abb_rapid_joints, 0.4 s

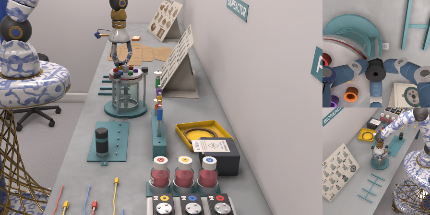R joints -24 22 8 116 -5 42 -33, 403 209 192, 0 -1 -100, 36 93 -1, 23, tips 0 -21 147, 17 10 146, -17 9 147. Torso joints 578. Base. Camera 705 -1297 668, -7 91 -41, 100 9 3
MoveAbsJ [-24.5,21.8,8.4,116.2,-5.1,42.5,-33.0], vmax, fine, tool0;
g_MoveTo 23.3;
Set_thumb [0.0,-20.6,146.9];
Set_index [16.9,9.7,146.5];
Set_middle [-16.6,9.1,146.9];
Set_torso [578.5];
Set_base [0.0,0.0,0.0];

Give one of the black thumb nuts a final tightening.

MoveAbsJ [-29.0,21.8,3.0,116.1,-2.0,42.5,-10.2], vmax, fine, tool0;
g_MoveTo 5.9;
Set_thumb [0.0,-2.9,138.8];
Set_index [-0.5,-0.6,136.0];
Set_middle [1.5,-1.1,135.5];
Set_base [0.2,0.0,0.0];
